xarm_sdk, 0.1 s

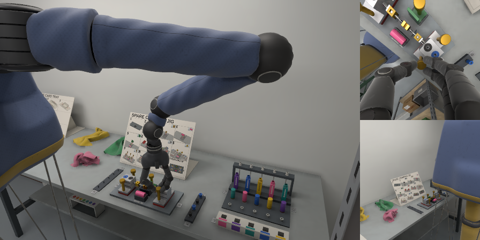R 406 -343 910, 0 0 -100, 64 -77 0, 12, tips 0 -18 176, 15 16 178, -15 18 178. Base. Camera -276 -783 1543, 83 40 -38, 42 -91 -3
arm.set_servo_cartesian([406.3, -343.2, 909.9, 179.9, -0.1, 39.6])
arm.set_gripper_position(69)
arm.move_thumb(0.0, -17.7, 176.2)
arm.move_index(15.2, 16.2, 178.2)
arm.move_middle(-15.2, 18.2, 177.8)
base.move(0.0, 0.0, 0.0)

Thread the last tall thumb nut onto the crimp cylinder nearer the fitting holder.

arm.set_servo_cartesian([405.2, -344.0, 907.5, 180.2, 0.0, 40.1])
arm.set_gripper_position(2)
arm.move_thumb(0.0, -4.3, 170.5)
arm.move_index(15.2, 5.8, 174.5)
arm.move_middle(-15.2, 7.7, 174.2)
